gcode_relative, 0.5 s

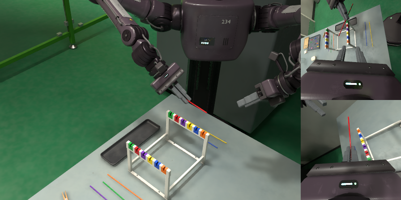R 523 -138 214, 37 70 -61, 57 -69 -45, 3. L 607 36 275, -18 -69 -71, -59 65 -48, 32. Camera 1443 -226 991, -76 -3 -65, -4 100 0

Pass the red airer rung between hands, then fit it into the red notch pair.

T1 G91 G1 X21.9 Y-20.0 Z-2.9 A15.2 B3.6 C-13.5 S0.0
T2 G91 G1 X1.5 Y3.8 Z0.1
